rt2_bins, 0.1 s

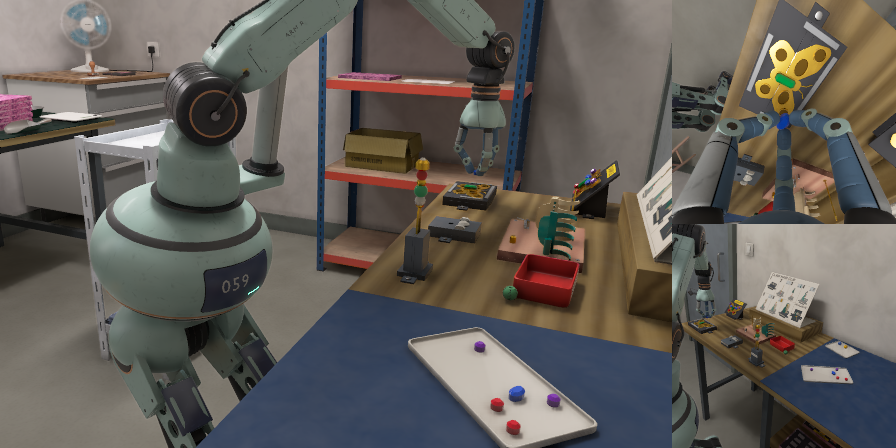R 217 541 884, 0 -1 -100, 96 26 0, 15, tips 0 -14 147, 13 8 147, -14 8 146. Base. Camera 774 -633 1172, -60 73 -32, 77 64 2

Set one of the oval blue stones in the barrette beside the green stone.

0 126 130 123 128 128 129 235 128 128 128 128 128 128 128 128 128 128 128 128
